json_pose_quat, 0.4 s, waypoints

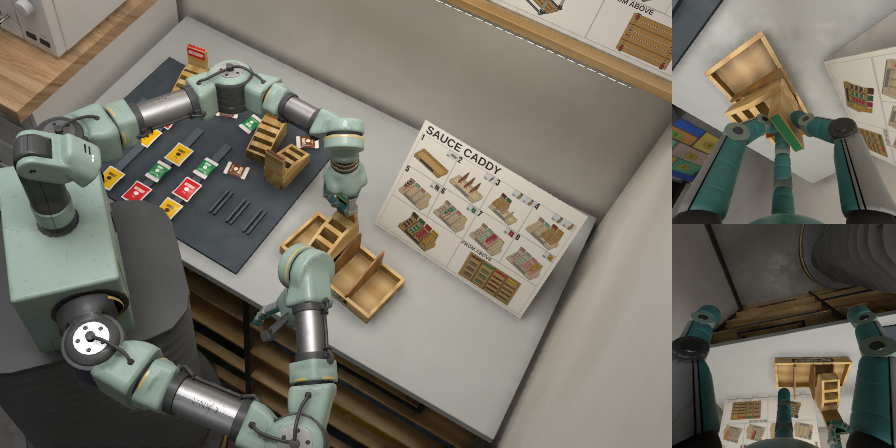R 402 -207 238, 0 0 -100, 0 100 0, 142, tips 0 -82 147, 71 41 147, -71 41 147. L 599 82 178, 10 -7 -99, 86 51 5, 5, tips 0 17 146, 5 -5 145, -5 -5 145. Base. Camera 168 -780 1575, 24 49 -84, 95 -31 9
{"right": {"position": [0.402, -0.207, 0.238], "rotation": [0.001, 0.000, -1.000, 0.000], "gripper": 0.142, "thumb": [0.000, -0.082, 0.147], "index": [0.071, 0.041, 0.147], "middle": [-0.071, 0.041, 0.147]}, "left": {"position": [0.599, 0.082, 0.178], "rotation": [0.058, 0.494, 0.867, -0.006], "gripper": 0.005, "thumb": [0.000, 0.017, 0.146], "index": [0.005, -0.005, 0.145], "middle": [-0.005, -0.005, 0.145]}, "base": [0.000, 0.000, 0.000]}

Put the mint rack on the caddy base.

{"right": {"position": [0.402, -0.208, 0.238]}, "left": {"position": [0.603, 0.075, 0.179], "rotation": [0.026, 0.492, 0.870, 0.013], "gripper": 0.015, "thumb": [0.000, -0.007, 0.133], "index": [-0.017, 0.010, 0.126], "middle": [0.018, 0.011, 0.125]}}
